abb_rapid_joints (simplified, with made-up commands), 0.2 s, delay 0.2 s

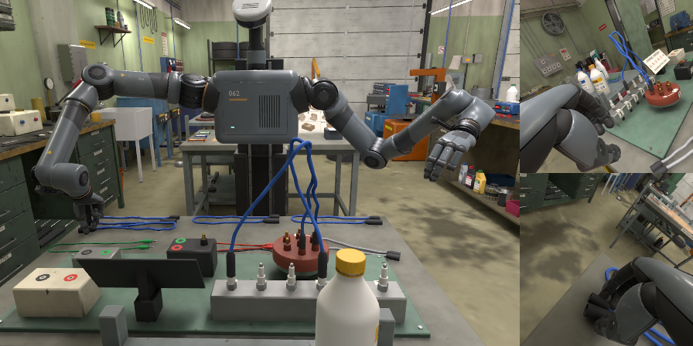R joints 72 91 -117 85 -77 80 -5, 332 -513 16, 2 -6 -100, -99 -11 -1, 22, tips 13 27 123, 25 67 125, 6 63 124, -13 40 59. L joints -6 39 47 111 94 -95 -29, 422 471 221, 17 -39 -90, -82 45 -35, 24, tips 17 -27 124, 25 -67 124, 6 -67 124, -13 -40 67. Torso joints 660. Base. Camera 1281 107 473, -96 -8 -28, -8 100 -1
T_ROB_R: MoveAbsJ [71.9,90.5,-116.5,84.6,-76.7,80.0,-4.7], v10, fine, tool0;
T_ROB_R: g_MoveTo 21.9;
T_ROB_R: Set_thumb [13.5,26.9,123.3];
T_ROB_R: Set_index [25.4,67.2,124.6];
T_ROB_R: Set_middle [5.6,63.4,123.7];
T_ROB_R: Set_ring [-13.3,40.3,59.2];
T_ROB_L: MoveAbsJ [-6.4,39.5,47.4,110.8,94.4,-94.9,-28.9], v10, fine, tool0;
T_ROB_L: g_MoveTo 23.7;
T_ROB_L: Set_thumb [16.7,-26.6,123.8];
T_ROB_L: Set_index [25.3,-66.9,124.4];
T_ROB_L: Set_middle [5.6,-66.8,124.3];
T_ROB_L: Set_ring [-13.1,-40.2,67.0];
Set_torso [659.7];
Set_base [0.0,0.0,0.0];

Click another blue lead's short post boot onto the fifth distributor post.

T_ROB_R: MoveAbsJ [71.9,91.0,-116.5,84.9,-76.8,79.9,-4.7], v10, fine, tool0;
T_ROB_R: g_MoveTo 6.9;
T_ROB_R: Set_thumb [20.6,63.4,108.3];
T_ROB_R: Set_index [23.4,47.8,118.6];
T_ROB_R: Set_middle [5.6,46.4,116.7];
T_ROB_R: Set_ring [-13.3,41.7,57.3];
T_ROB_L: MoveAbsJ [-6.4,39.5,47.4,110.9,94.4,-94.8,-28.8], v10, fine, tool0;
T_ROB_L: Set_thumb [16.8,-26.7,124.0];
T_ROB_L: Set_index [25.2,-67.3,124.4];
T_ROB_L: Set_middle [5.6,-67.0,124.3];
T_ROB_L: Set_ring [-13.1,-40.2,67.2];
